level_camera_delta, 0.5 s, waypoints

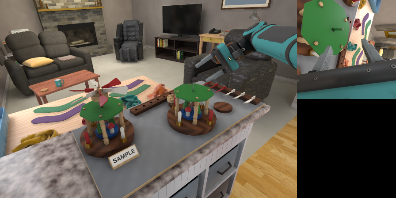R 218 252 670, -79 61 12, -60 -79 10, 68. Camera 1350, -3 48 88, 100 5 0

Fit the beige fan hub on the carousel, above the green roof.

R412535590494489438513
